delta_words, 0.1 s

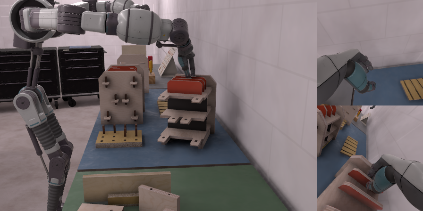R 143 279 1499, 20 98 -3, 30 -3 95, 5, tips 21 45 153, 33 70 154, 10 70 155. L 15 158 2378, 6 91 -40, -96 -6 -27, 42, tips 21 -27 153, 34 -89 154, 9 -89 154. Base. Camera 565, 0 26 96, 100 1 0

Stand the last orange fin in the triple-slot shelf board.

R right 1 down 1 tipaway 0 open 1t500499500i500501500m500501500 L left 41 down 8 tipaway 3 ccw 9 tipleft 4 open 1t500500500m500500501 B500500500
